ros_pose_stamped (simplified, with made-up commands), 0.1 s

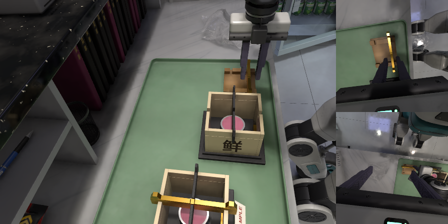R 318 -194 327, 0 0 -100, 0 100 0, 128. L 368 -14 59, 0 1 -100, -100 -2 0, 28. Base. Camera 430 560 529, 21 -65 -73, -97 -20 -11
right_pose: {position: {x: 0.3182, y: -0.1940, z: 0.3268}, orientation: {x: 0.000, y: 1.000, z: 0.000, w: 0.000}}
right_gripper: {position: 0.1280}
left_pose: {position: {x: 0.3684, y: -0.0139, z: 0.0595}, orientation: {x: -0.715, y: 0.700, z: 0.001, w: 0.003}}
left_gripper: {position: 0.0277}
base: {forward: 0.0000, left: 0.0000, turn_left: 0.000}

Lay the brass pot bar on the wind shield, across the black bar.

right_pose: {position: {x: 0.3179, y: -0.1938, z: 0.3265}, orientation: {x: 0.000, y: 1.000, z: 0.000, w: 0.000}}
left_pose: {position: {x: 0.3676, y: -0.0131, z: 0.0510}, orientation: {x: -0.715, y: 0.700, z: 0.001, w: 0.003}}
base: {forward: -0.0002, left: 0.0000, turn_left: 0.000}
